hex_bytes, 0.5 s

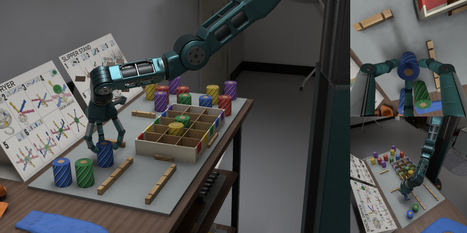R -235 648 1332, 0 100 0, 34 0 -94, 51, tips 0 -35 152, 29 17 152, -29 17 152. Base. Camera 729, -1 39 92, 100 2 0

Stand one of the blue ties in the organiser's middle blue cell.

7FC7E073A800800800C8C8008647E97927C17DE8677C87E0800800800
